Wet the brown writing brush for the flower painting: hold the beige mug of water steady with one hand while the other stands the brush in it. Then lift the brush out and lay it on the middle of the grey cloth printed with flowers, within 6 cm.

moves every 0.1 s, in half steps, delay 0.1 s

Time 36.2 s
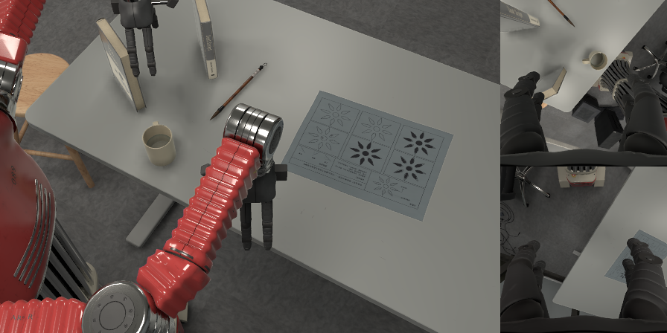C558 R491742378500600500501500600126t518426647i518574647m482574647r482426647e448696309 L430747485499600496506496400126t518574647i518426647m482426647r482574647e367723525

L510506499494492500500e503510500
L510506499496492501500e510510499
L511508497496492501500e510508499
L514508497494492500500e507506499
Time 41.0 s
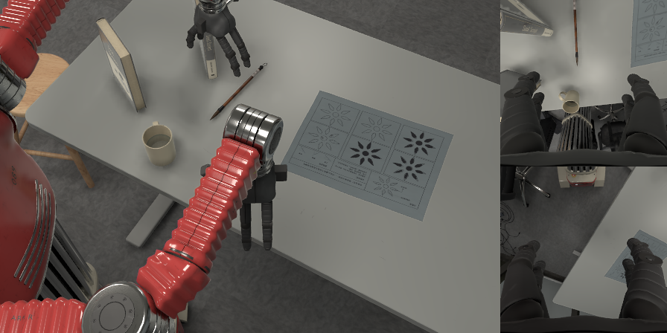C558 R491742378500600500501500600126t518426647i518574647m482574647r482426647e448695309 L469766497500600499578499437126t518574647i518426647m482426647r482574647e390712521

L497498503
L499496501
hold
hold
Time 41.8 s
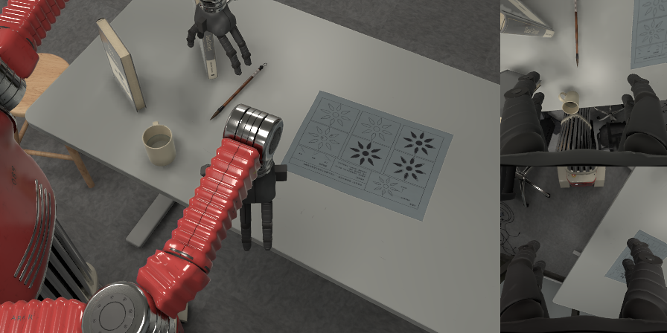C558 R491742378500600500501500600126t518426647i518574647m482574647r482426647e448695309 L469765498500600499578500438126t518574647i518426647m482426647r482574647e390712521

hold
L497496500
L497496500
hold
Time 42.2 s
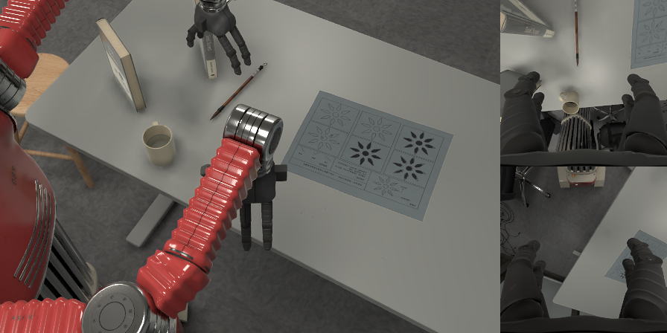C558 R491742378500600500501500600126t518426647i518574647m482574647r482426647e448695309 L469765498500600499578500438126t518574647i518426647m482426647r482574647e390712521

hold
hold
hold
hold
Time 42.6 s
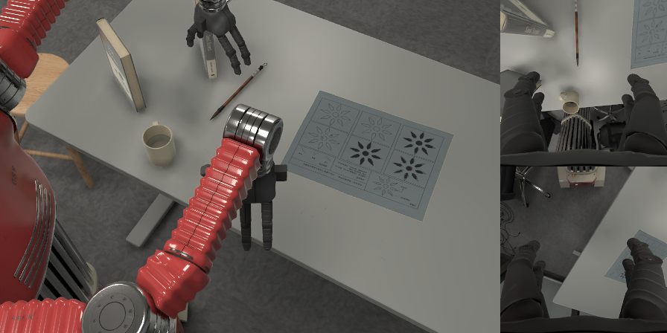C558 R491742378500600500501500600126t518426647i518574647m482574647r482426647e448695309 L469765498500600499578500438126t518574647i518426647m482426647r482574647e390712521

hold
hold
hold
hold
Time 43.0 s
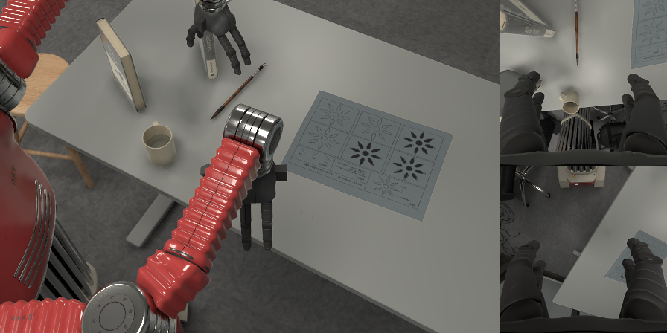C558 R491742378500600500501500600126t518426647i518574647m482574647r482426647e448695309 L469765498500600499578500438126t518574647i518426647m482426647r482574647e390712521

hold
R496502504501502501500t500502500i500498500m500498500r500502500 L500502503t500497500i500503500m500503500r500497500
R490510510503504506500t500505500i500495500m500495500r500505500 L504508504t500494500i500506500m500506500r500494500
R484522521507508510500 L510516510t500491500i500509500m500509500r500491500
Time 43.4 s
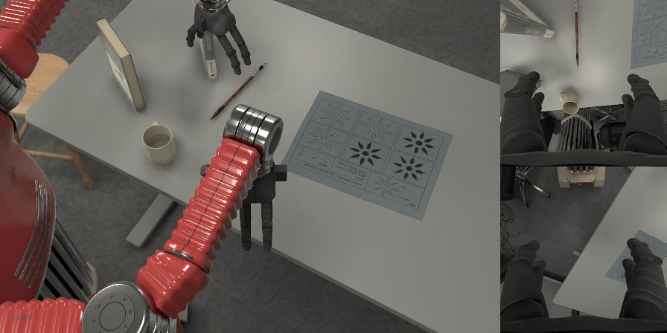C558 R491742378499600501502499600126t518427647i518572647m482572647r482428647e449696309 L469766498500600499578500438126t518572647i518428647m482428647r482572647e391712521

R477534531508512514500t500504500i500496500m500496500r500504500 L516526516t500490500i500510500m500510500r500490500
R470546541511516520500t500503500i500496500m500496500r500504500 L520536520501500499500t500490500i500510500m500510500r500490500
R463558551516518524500t500503500i500496500m500496500r500504500 L523546526t500493500i500511500m500511500r500489500
R460564556517520525500t500503500 L528548528t500495500i500511500m500511500r500489500
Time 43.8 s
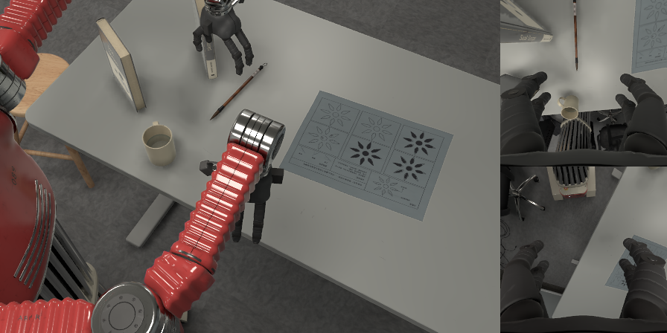C558 R485751386487599508512493599117t518433647i518566647m482566647r482434647e450705312 L473773501500600500578500438104t518560647i518440647m482440647r482560647e393713520

R457568556518522527500t500502501i500496501m500496501r500505501e507562510 L528550528t500495500i500511500m500511500r500489500
R459566555518522527500t500511502i500482502m500482502r500518502e506560511 L527548527t500494500i500511500m500511500r500489500e527504493
R457566556517522528500t500500499i500500499m500500499r500499499e500564508 L527548527t500493500i500511495m500511495r500489495
R456566558518522530500t500505501i500493501m500493501r500507501e500570514 L528548528501498499500t500492500i500512491m500512491r500488491
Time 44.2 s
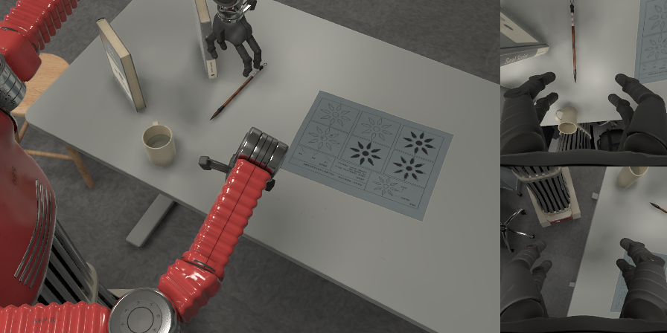C558 R476766399471593524529485594100t518440648i518556648m482556648r482444648e451718315 L479784507500600500578500438084t518553647i518453647m482453647r482547647e399714518

R456568558520522528500t500495498i500510498m500510498r500490498e497572508 L528552528t500492499i500511487m500511487r500489487
R457564556518522527500t500497499 L524550530t500491496i500510488m500510488r500490488
R456558555518522527500 L520546531t500491492i500510492m500510492r500490492
R452554556518522527500 L514546537t500491489i500510496m500510496r500490496
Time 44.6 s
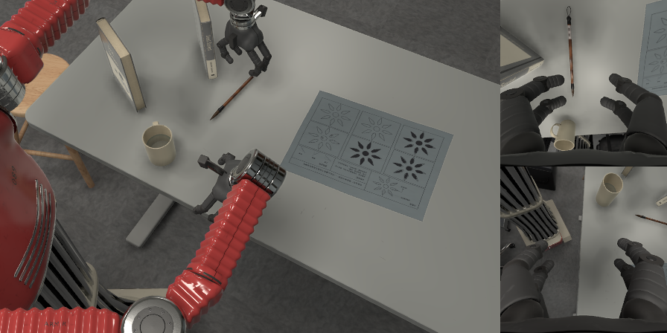C558 R467780412458581541548481586110t518437647i518563647m482563647r482437647e450733317 L485795514500600500579500438058t518542645i518468633m482468633r482532633e406718515

R449554556517522528500 L510548541t500491488i500510499m500510499r500490499
R449546556516522527500 L506546542t500490491i500505499m500505499r500495499
R448544555517524525500 L503546542t500491495i500505500m500505500r500495500
R446542556518524527500 L501544541t500493498
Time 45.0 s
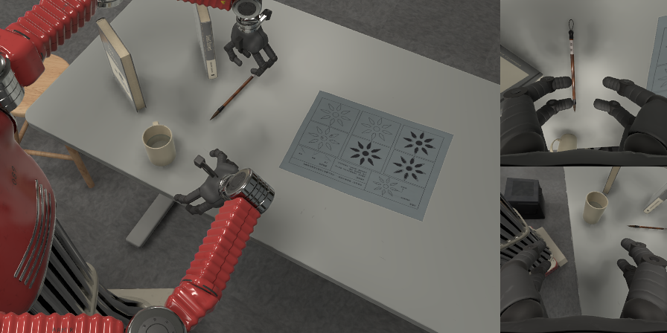C558 R458790423451567556563482576113t518436646i518564647m482564647r482436647e447745318 L487805521500600500579500438038t518532632i518477631m482477631r482523631e409721513

R449542554518524527500e469568506 L501540535t500494500
R448544555518524527500e466568508 L501538527t500494500
R448542555517522525500 L500534520t500497500i500502499m500502499r500498499
R446542554516522527500 L499530513t500495498i500508497m500508497r500492497
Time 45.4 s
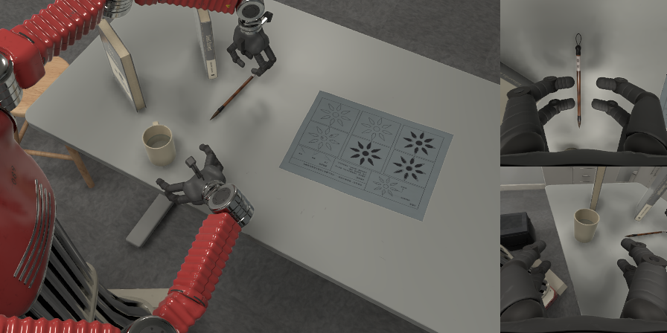C558 R447799435451549572578487561113t518436646i518564647m482564647r482436647e441759319 L488814529500600500579500439027t518523631i518480631m482480631r482520631e413726510

R452538551516522524500 L499526507500500500500t500498500i500499500m500499500r500501500
R457534542514520520500 L499524501i500498501m500498501r500502501
R466526534511514517500 L499522499
R477516523507510513500 L499518499
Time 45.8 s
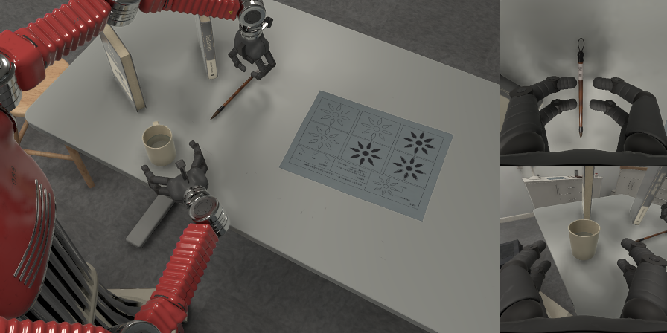C558 R437808447457530585589497546113t518436646i518564647m482564647r482436647e429776324 L488821531500600500579500438022t518520630i518481630m482481630r482519630e416731507

R486510514504506507500 L499516499
R493502507 L499510499
L500504500
hold
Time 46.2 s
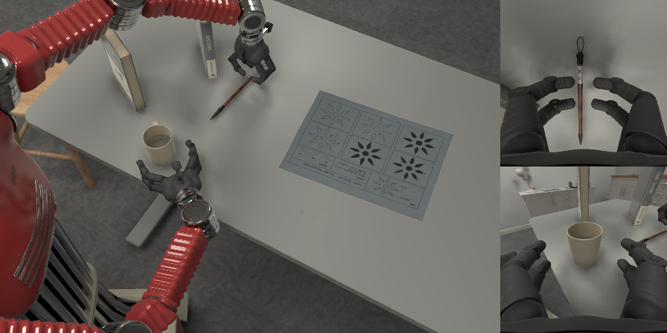C558 R434810450458526587590500543113t518436646i518564647m482564647r482436647e426779325 L488825530500600500579500438023t518520631i518480631m482480631r482520631e416733506

hold
hold
hold
hold
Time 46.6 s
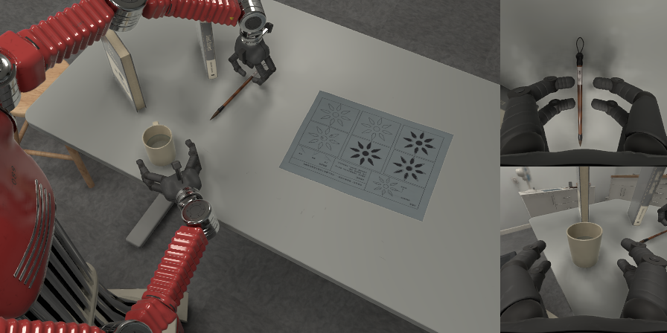C558 R434810450459526587590500543113t518436646i518564647m482564647r482436647e426779325 L488825531500600500579500438023t518520631i518480631m482480631r482520631e417733506

R499496499
R499494499
hold
hold
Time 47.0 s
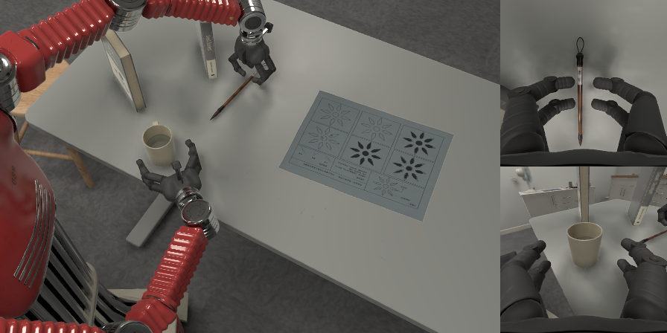C558 R434809450459526587590500543113t518436646i518564647m482564647r482436647e426779325 L488825531500600500579500438023t518520631i518480631m482480631r482520631e416733506

R497498500
hold
L497500500
L494504500
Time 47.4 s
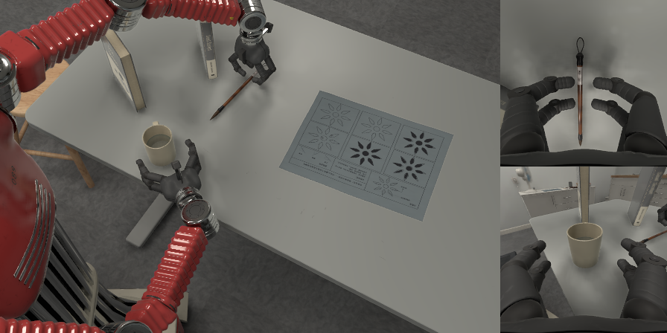C558 R434809450459526587590500543113t518436646i518564647m482564647r482436647e426779325 L488825531500600500579500438023t518520631i518480631m482480631r482520631e416733506

L493506501
L493506501
L493506501
L494508500
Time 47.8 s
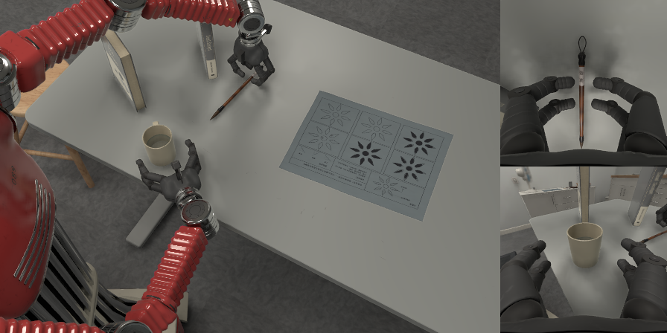C558 R434809450458526587590500543113t518436646i518564647m482564647r482436647e426779325 L487827531500600500579500438023t518520631i518480631m482480631r482520631e416734506

L496508501500498500500
L497508500
L497508500
L497510500
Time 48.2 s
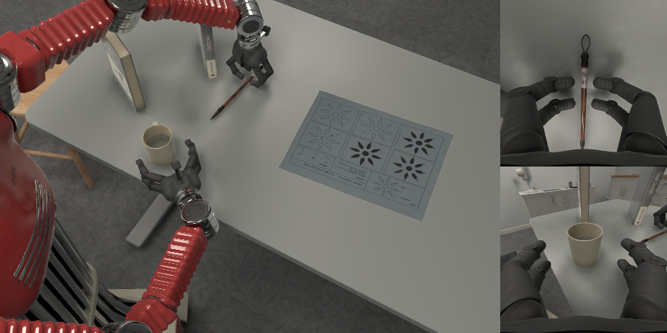C558 R434809450458526587590500543113t518436646i518564647m482564647r482436647e426779325 L486829531500600500579500439023t518520631i518480631m482480631r482520631e416735506

L497510500
L499508499
L499498499
hold
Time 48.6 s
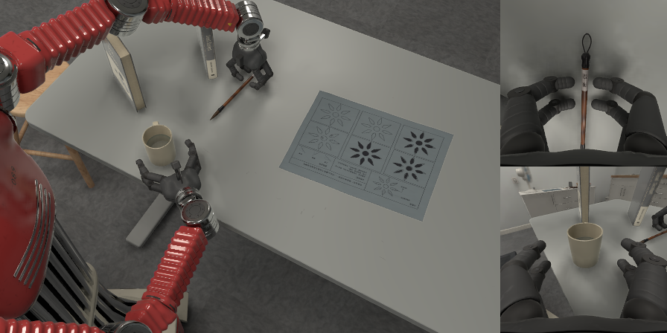C558 R434809450459526587590500543113t518436646i518564647m482564647r482436647e426779325 L486831531500600501579500439023t518519631i518480631m482480630r482520630e416736505

hold
hold
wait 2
L500498500t500499500i500501500
Lt500496500i500504500m500504500r500496500
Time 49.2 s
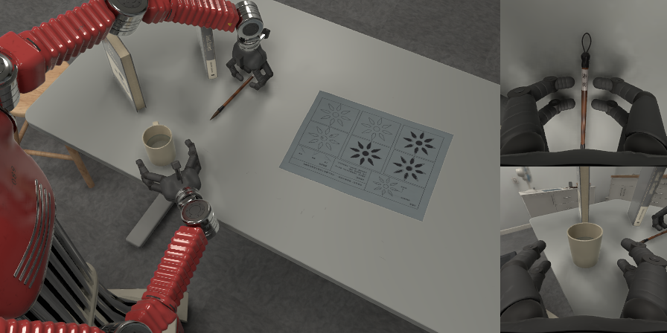C558 R434809450458526587590500543113t518436646i518564647m482564647r482436647e426779325 L486831531500600500579500439023t518519631i518480631m482480630r482520630e417736505

L500500500t500495500i500505500m500505500r500495500
L500502500i500505500
L499504499t500497500i500505500m500505500r500495500
Lt500498500i500505500m500505500r500495500
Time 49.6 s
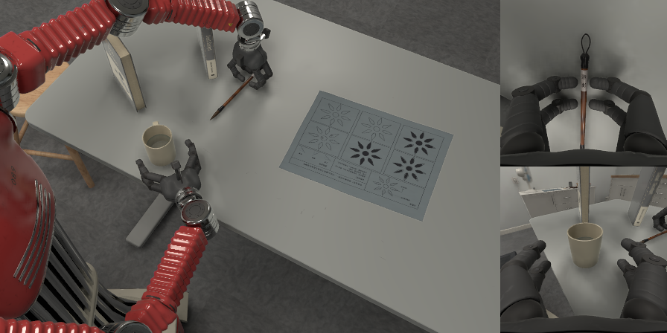C558 R434809450458526587590500543113t518436646i518564647m482564647r482436647e426779325 L486831531500600500579500439013t518514630i518486630m482485630r482515630e417736505

L497504500t500498500i500505500
Lt500497501i500504501m500504501r500496501
L497506500t500497501i500504501m500504501r500496501
Lt500499501i500499501m500499501r500501501
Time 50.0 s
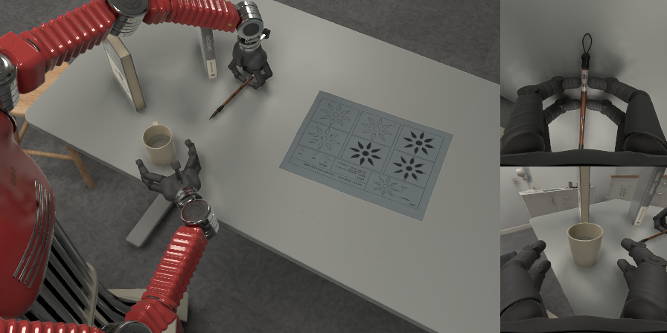C558 R434809450459526587590500543113t518436646i518564647m482564647r482436647e426779325 L486831531500600500579500439006t518511631i518490631m482489631r482511631e417736505

L497506500t500500499i500503498m500503498r500497498
Lt500497497i500507495m500507496r500493496
Lt500495496i500510494m500510494r500490494
Lm500509495r500491495
Li500508496m500508496r500491496
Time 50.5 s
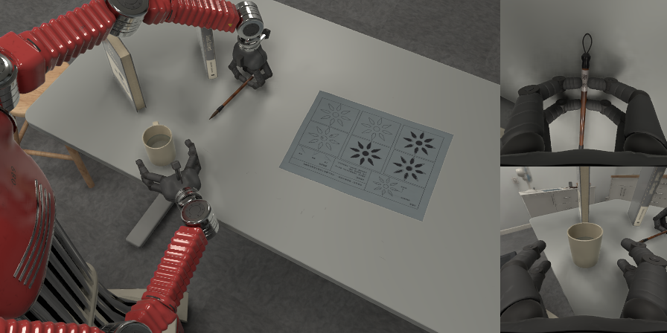C558 R434809450458526587590500543113t518436646i518564647m482564647r482436647e426779325 L486831531500600500579500439004t518511629i518491629m482491629r482510629e417736505

Lt500496498
hold
Rt500503500i500499500m500499500r500501500
R497500503t500506500i500496500m500496500r500504500 L497500500
R494502508t500506500i500495500m500495500r500505500 L497496500
R491506520i500495500m500495500r500505500 L497486500
R487512530i500495500m500495500r500505500 L497472500
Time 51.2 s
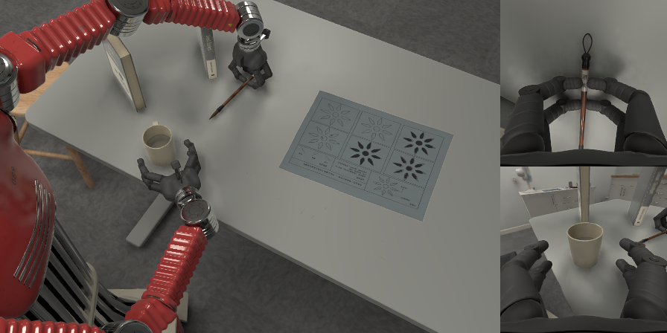C558 R434810451458526587590500543104t518441646i518561646m482561646r482439646e426779327 L486831531500600500579500439003t518511629i518492629m482491629r482510629e416735506

R482518538t500501500i500495500m500495500r500505500 L499458499499496501500
R477520545t500501500i500495500m500495500r500505500 L497450494499490504500
R479520547t500502500i500495500m500495500r500505500 L497446486499484510500
R482518541t500503500i500494500m500494500r500506500 L496452482499478513500
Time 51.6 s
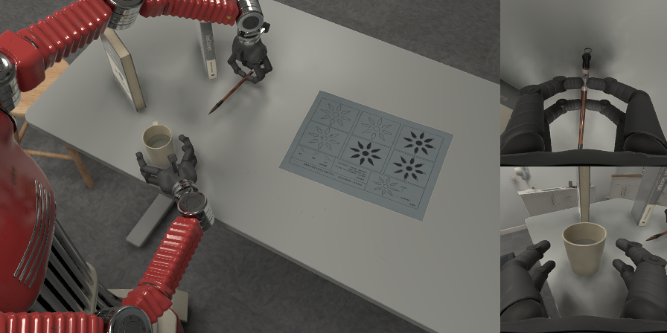C558 R430814460458526587590500543096t518443646i518555646m482555646r482445646e422780337 L486822530498600500582502443003t518511629i518492629m482491629r482510629e415730508

R486512528500502500500t500504500i500494500m500494500r500506500 L496460476497472514500
R491506517t500504500i500494500m500494500r500506500 L496464473499466516500
R496502507t500504500i500494500m500494500r500506500 L497468472500464517500
Rt500504500i500494500m500494500r500506500 L497470469499464518500
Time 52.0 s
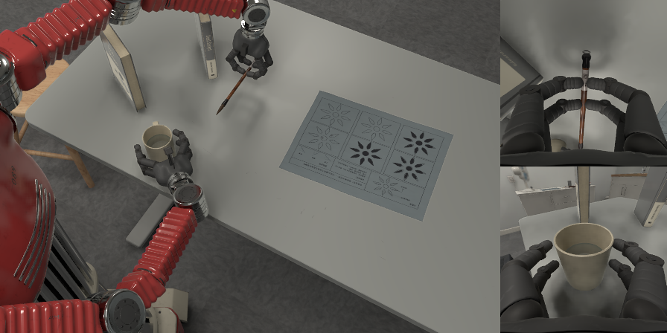C558 R428817465459526587591500543087t518447646i518549646m482549646r482451646e419781341 L485815526489599497591509459003t518511629i518492629m482491629r482510630e417728507

Rt500504500i500495500m500495500r500505500 L496468470499464518500
Rt500504500i500495500m500495500r500505500 L496468470497466517500
Rt500504500i500495500m500495500r500505500 L494470472497466517500
Rt500505500i500499500m500500501r500501500 L494470469499464518500
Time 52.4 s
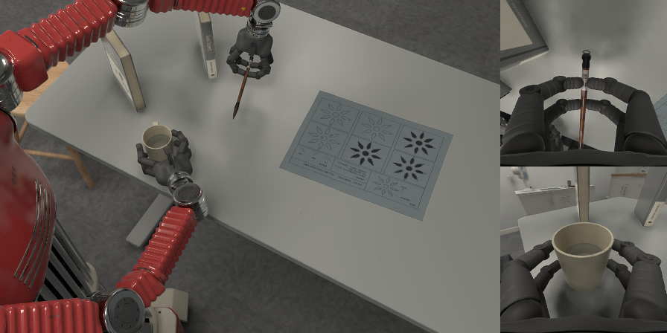C558 R427817466459526588591500542075t518452646i518543646m482543646r482456646e419781342 L484808518476597491597523487003t518511629i518492629m482491629r482510630e423727502

Rt500505500m500501500 L494470472499464518500
Rt500505500 L494468472499464518500
Rt500501500 L493468473499466518500
Rt500504500i500491500m500492500r500508500 L494470472497466517500
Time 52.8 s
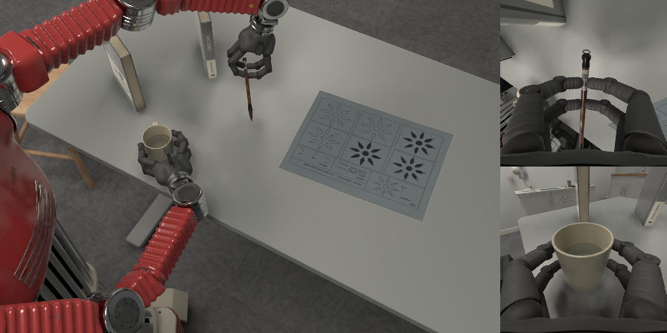C558 R427817466459526587591500542071t518457646i518544646m482544647r482456646e419781342 L483802512467593482593535512003t518511629i518492629m482491629r482510630e427726498

Rt500509500i500484499m500484499r500515499 L494470472499464516500
Rt500513499i500480498m500481498r500519498 L494470472499464518500
L494470472499466518500
L493470470499464518500
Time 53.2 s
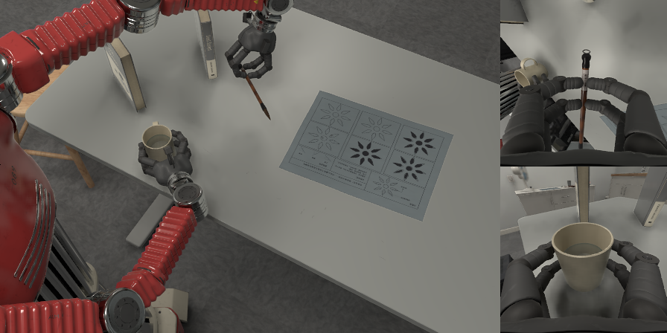C558 R427817466459526588591500542068t518458647i518542647m482542647r482458647e419781342 L482796506461588472581547535003t518511629i518492629m482491629r482510630e429726496

L492470472499464516500
L492470472497464517500t500497499r500491494
L493470473497464517500
L494470472497466517500
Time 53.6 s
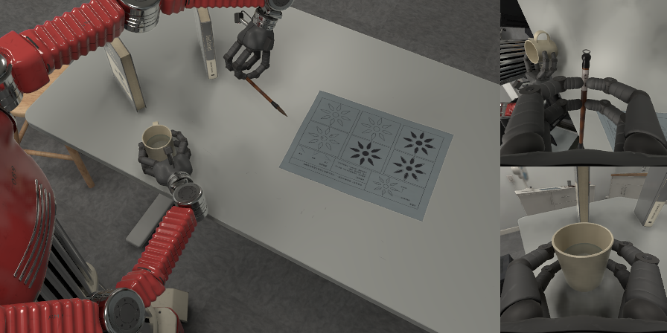C558 R427817466459526587591500542068t518458647i518542647m482542647r482458647e419781342 L481791500460583462565555552003t518511629i518492629m482491629r482510630e428725497

L493468473497466517500
L492468472499464518500
L492470472499464518500e482486518
L493470470497464517500
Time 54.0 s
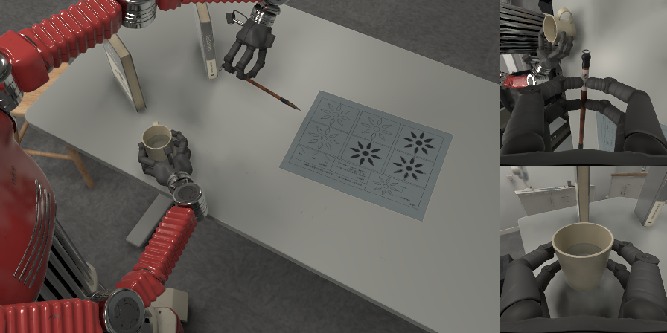C558 R427817466459526588591500542068t518458647i518542647m482542647r482458647e419780342 L479784493461577449539564566003t518511629i518492630m482491629r482510630e425722501

L493470473499464516500
L492470472499466516500
L492470472497464517500
L492470472497464517500
